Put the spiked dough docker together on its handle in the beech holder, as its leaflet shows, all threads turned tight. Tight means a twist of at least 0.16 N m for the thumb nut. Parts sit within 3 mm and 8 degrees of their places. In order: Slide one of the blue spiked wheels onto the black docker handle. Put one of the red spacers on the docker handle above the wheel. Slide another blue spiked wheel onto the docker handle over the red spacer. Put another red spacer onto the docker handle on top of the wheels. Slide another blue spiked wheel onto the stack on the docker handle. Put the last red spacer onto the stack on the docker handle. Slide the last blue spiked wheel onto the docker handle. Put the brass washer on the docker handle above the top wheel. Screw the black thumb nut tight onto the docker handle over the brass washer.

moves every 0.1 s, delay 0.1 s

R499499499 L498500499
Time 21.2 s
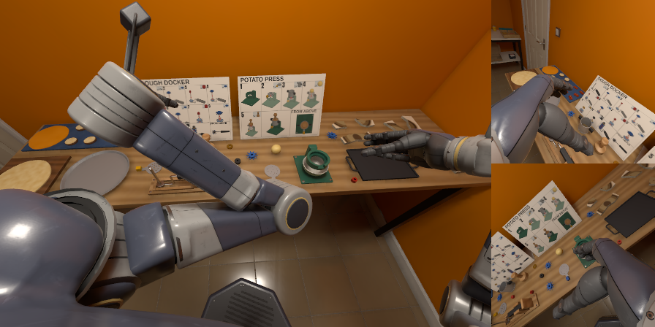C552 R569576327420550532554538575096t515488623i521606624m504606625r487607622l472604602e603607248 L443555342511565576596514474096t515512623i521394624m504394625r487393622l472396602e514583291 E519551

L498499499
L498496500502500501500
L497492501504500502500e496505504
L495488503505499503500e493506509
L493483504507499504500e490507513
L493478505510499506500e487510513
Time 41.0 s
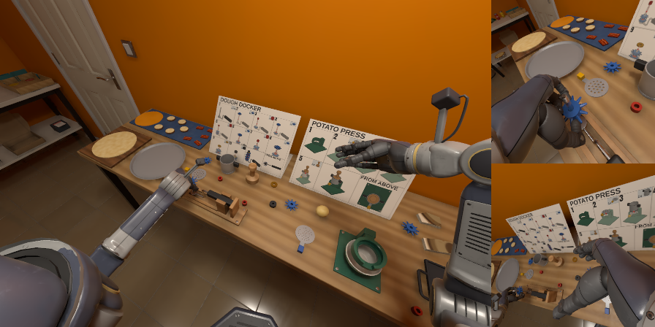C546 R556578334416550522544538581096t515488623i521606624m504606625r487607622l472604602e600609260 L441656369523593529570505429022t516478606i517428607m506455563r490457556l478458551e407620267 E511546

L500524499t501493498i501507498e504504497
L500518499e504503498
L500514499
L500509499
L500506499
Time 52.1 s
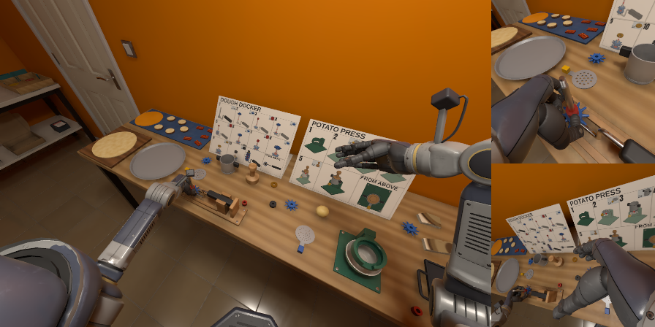C546 R556578334416550522544538581096t515488623i521606624m504606625r487607622l472604602e600609260 L441662370540588525553500415008t518469606i519438608m506455562r490458556l478458551e410623259 E511546

Le500500501
hold
L500499499500500501500
hold
hold
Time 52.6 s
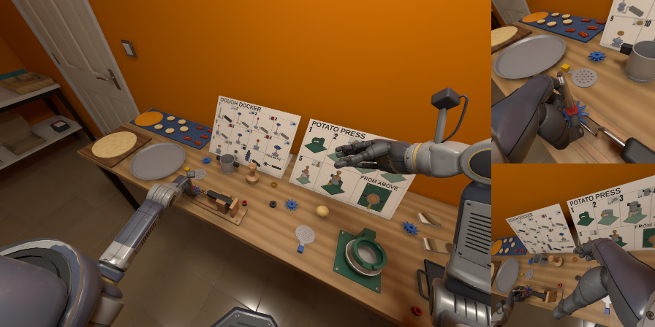C546 R556578334416550522544538581096t515488623i521606624m504606625r487607622l472604602e600609260 L441662370539589525553501415008t518469606i519438608m506455562r490458556l478458551e410623259 E511546

hold
Ri499500500m500493500r500499500
Ri497500500m500467494r500480501l501492504
Ri495500500m501445473r501448487l503463506
Ri495500500m502450457r502438457l507439486
Rm502473461r502459447l506447460
Rl504474456
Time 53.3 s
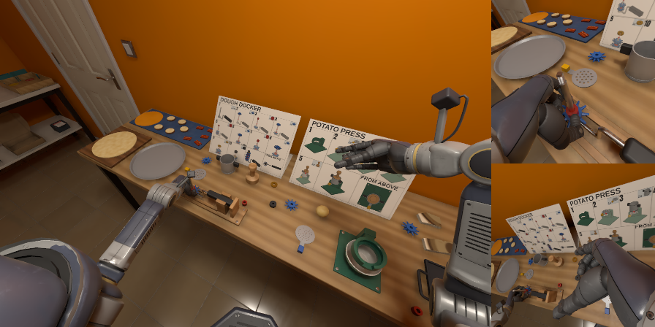C546 R556578334416550522544538581072t515488623i515605624m506545585r489541583l478543589e600609260 L441662370539589525553501415008t518469606i519438608m506455562r490458556l478458551e410623259 E511546

Rm501497492r501499488l500497474
Rm500499495r500500498l500500492
Rm500500496r500500498l501500498 Lt500493498i501509495r500499499
R502501499t500505502i500490502r500500496l501500496 Lt500495498i501507496
R509506498500500499500t500512501i500483498 Lt500499499i500502499r499500500
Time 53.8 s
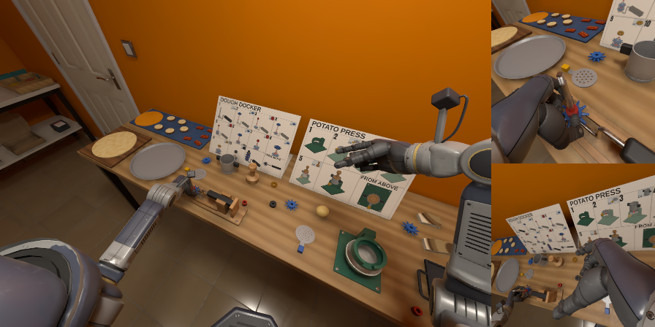C546 R557579334416550522544538581070t515489623i515603624m506543575r490540568l479539562e600609260 L441662370539589525553501415008t518469607i518438608m506455562r490457556l478458551e410623259 E511546

R518513498500500498500i500484497 Lt500501499i500499500r500501500
R529520497501500496500t500511499i500488489 Lt500503500i500497500
R536525497501500494500t500510494i500495492 Lt500504500i500496500
R540529496501500493500t500509492i500497494 Lt500505501i500495500m500500501r500500501
R541530496501500493500t500504494 L499497499t499511501i499488500m500501505r500500503l500502504
